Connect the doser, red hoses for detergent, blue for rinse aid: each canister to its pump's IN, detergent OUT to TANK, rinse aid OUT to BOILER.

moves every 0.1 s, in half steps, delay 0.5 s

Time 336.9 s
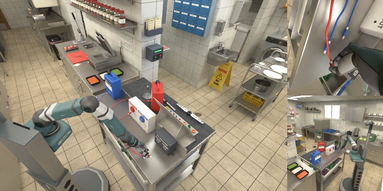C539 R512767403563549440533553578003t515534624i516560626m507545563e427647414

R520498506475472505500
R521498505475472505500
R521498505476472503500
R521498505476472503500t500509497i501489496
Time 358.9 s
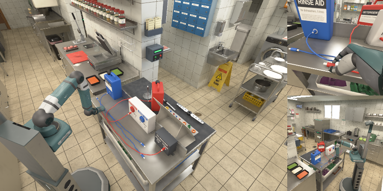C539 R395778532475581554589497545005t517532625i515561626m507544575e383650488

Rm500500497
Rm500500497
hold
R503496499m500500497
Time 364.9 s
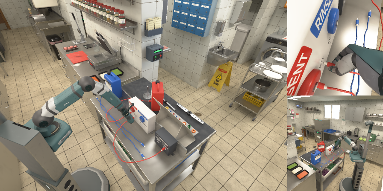C539 R478765493508571570537564432003t517534624i516560625m507545562e415638451

R510498510t504514496i503485495
R510498510t505516495i503483494
R509500508t504518494i503481493
Rt505519492i503479491
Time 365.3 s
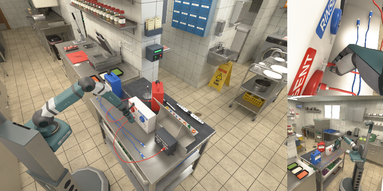C539 R479765494508571570536564432003t516534624i516560625m507545562e415639451

hold
R505500503t506519493
R502500501
R500500500
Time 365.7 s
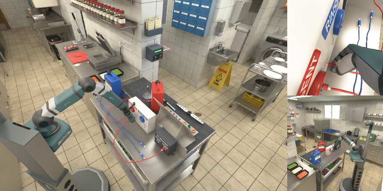C539 R480765495508571570536564432001t515536624i516560625m507545563e415640452

hold
hold
Rt504515495i503485495
Rt501505499i501495499
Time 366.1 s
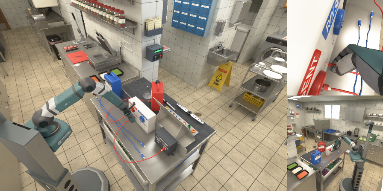C539 R480765495508571570536564432001t515536624i516559625m507545563e415641452

Rt500499500i500501500
Rt500497500i499503500
Rt500495500i499504500
hold
R500500500t500496500i500502500m500500501
Rm500498504
Ri500501500m500499503
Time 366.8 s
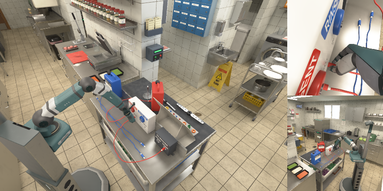C539 R480765495508571570537564432003t515535624i516560625m507545563e415640452

Rt500499500m500499507
Ri500501500
R495502497506506495500
R489504495512512486500m499500502
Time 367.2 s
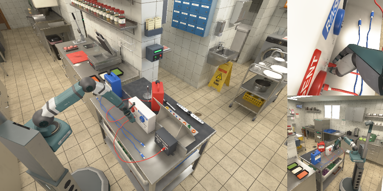C539 R481765495508571570537564432009t515530624i515564625m507545563e415640452

R486504493517514482500m499500502
R486504493517514482500
R486506493519514484500m500500502
R486506493519514484500m500500502
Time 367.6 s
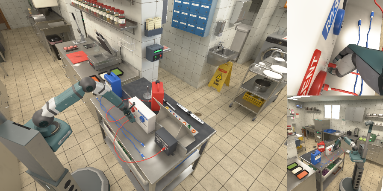C539 R481765495508571570536564432011t515529624i515565625m507543570e415640452

R486506493520514485500
R487506494520514485500
R487506494519512486500
R489506495518510488500
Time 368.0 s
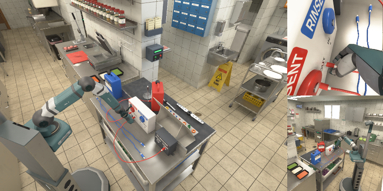C539 R479765494522561576538567436011t515529624i515566625m506543572e414639452

R492504497510506492500
hold
hold
hold
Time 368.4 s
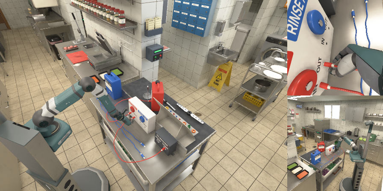C539 R476766493536547581539571441011t515528624i515566625m506543574e415641452

R500498500t500504500i500495500
hold
R500498500t500504500i500495500
Rt500504500i500494500
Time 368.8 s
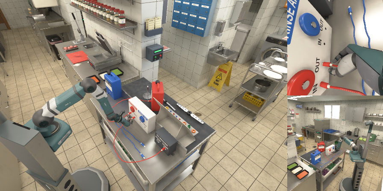C539 R475766492542538582541573445011t515528624i515566625m506543574e416643453

hold
Rt500503500i501494500
Rt500504500i501494500
Ri500499499
Rt500504500i500500499
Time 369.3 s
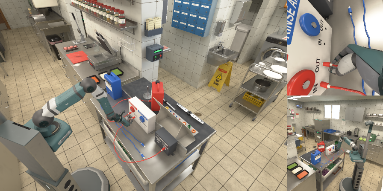C539 R475766492542538582541573445005t515532624i516561626m506543574e416642453

Rt500505498i501491497
R502498501t501514495i503481494m500500498
R504496501t502523490i505472488m500500497
R509496504t503526489i506472487m500500497
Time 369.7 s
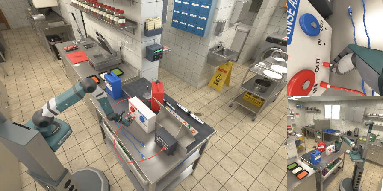C539 R475766492542539582541573445000t515536624i516556626m506543574e416642453

R513496509501500498500m500500497
R515496513m500500497
R518496517m500500497
R519496518m500500497
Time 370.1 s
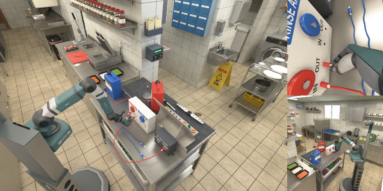C539 R475766492542539582541573445000t515536624i516554626m506543573e416642453

R524496519m500500497
R527496521m500500497
R529496522503500499500i505472487m500500497
hold
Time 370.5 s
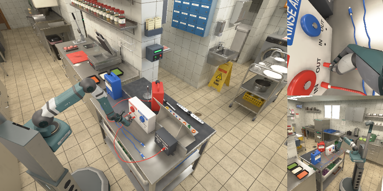C539 R476766492542539582540573445000t515536624i516553626m506543569e416642453

Ri506471486m500501498
R518494520t506525490i506470486
hold
hold
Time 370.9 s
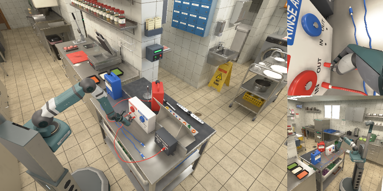C539 R477765493542539582540573445000t513538624i516554626m506543566e416643453

R511496512
R504496505501498496500
R498498499
R492500494
R491500496501500498500
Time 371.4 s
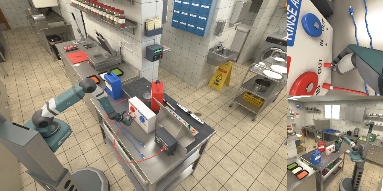C539 R477766493542539582539574445000t512538624i516555626m506544563e416643453

Rt506524490i506472487m500501499
Rt505520492i504477490m500501500
Rt504515495i503482493m500500501
Rt504510498i502488496m500499503
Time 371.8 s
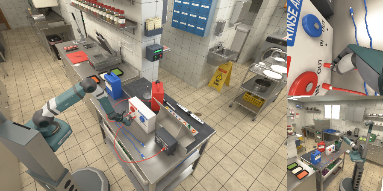C539 R477766493542539582540573445000t512538624i516554626m506544563e416642453

Rt502507498i500490497m500499504
R498498499
R498500499t502509497m500500504
Ri501490497
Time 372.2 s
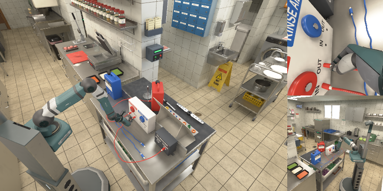C539 R477766492543538582541573445000t513537624i517553626m506545563e416642453

Rt503511497i501489496
hold
Rt503508498i501493498m500500501
Rt503498499i500505500m500499503
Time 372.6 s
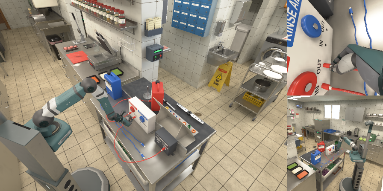C539 R477766492543538582541573445000t513535625i517553626m506544567e416642453

Rt503490500i499514500m500499505
Rt502489500i498519500
Rt500490500i498517498
Ri500507499
Ri500501499
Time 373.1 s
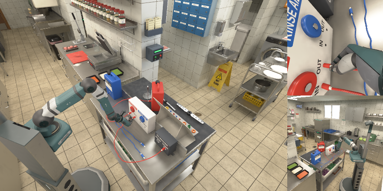C539 R477766492543538582541573445000t513536625i516553626m506544569e416643453

Rt501500500i500498500
R501492491500502500500t500501500
R500482478500504500500
R497468469500504500500
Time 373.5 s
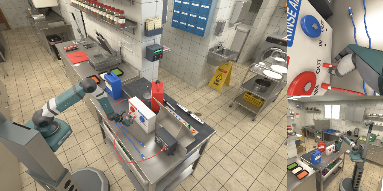C539 R476766492542538582541573445015t515526625i515569626m506543574e416642453

R494458467500504500500
R491452467500506500500
R489452470t500499500
R492468480500502500500
